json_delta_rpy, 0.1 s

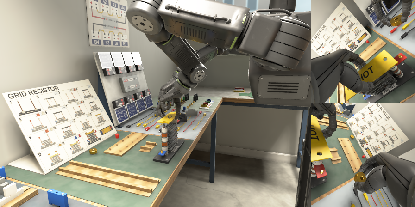R 459 -163 158, 0 1 -100, 87 49 1, 21, tips 13 21 104, 20 53 105, 5 55 105, -8 35 48, -18 35 43. L 401 -17 146, 0 0 -100, -100 1 0, 40, tips 12 -12 104, 19 -65 105, 5 -65 106, -8 -36 47, -17 -32 45. Base. Camera 133 766 378, 38 -90 -22, -92 -38 -2

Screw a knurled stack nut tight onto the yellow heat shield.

{"right": {"grip": 0.07}, "left": {"position": {"x": -0.2, "y": -0.2, "z": -4.2}, "grip": 0.32}}
